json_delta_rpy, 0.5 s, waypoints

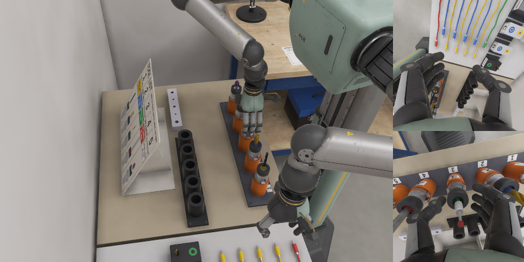R 262 -66 1003, 1 8 -100, 30 95 8, 52, tips 0 -35 145, 23 34 146, 0 35 147, -23 33 146. L 417 385 1135, -1 0 -100, 100 0 -1, 56, tips 0 38 145, 23 -36 146, 0 -36 147, -23 -36 146. Base. Camera 760 699 1951, -24 -62 -74, -94 35 1

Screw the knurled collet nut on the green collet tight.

{"right": {"position": {"x": -0.4, "y": -1.0, "z": 0.4}, "rotation": {"roll": 0.2, "pitch": -0.5, "yaw": 61.6}, "grip": 0.40, "thumb": {"thumb_x": 0.0, "thumb_y": -0.4, "thumb_z": 0.0}, "index": {"index_x": 0.0, "index_y": -0.2, "index_z": -0.3}, "middle": {"middle_x": 0.0, "middle_y": -1.4, "middle_z": 0.0}, "ring": {"ring_x": 0.0, "ring_y": 0.1, "ring_z": -0.1}}, "left": {"position": {"x": 0.0, "y": -0.7, "z": 0.2}, "thumb": {"thumb_x": 0.0, "thumb_y": -0.1, "thumb_z": 0.1}, "index": {"index_x": 0.0, "index_y": -0.6, "index_z": 0.0}, "middle": {"middle_x": 0.0, "middle_y": -0.4, "middle_z": 0.0}, "ring": {"ring_x": 0.0, "ring_y": -0.5, "ring_z": 0.2}}, "base": {"forward": 0.0, "left": 0.1, "turn_left": 0.0}}
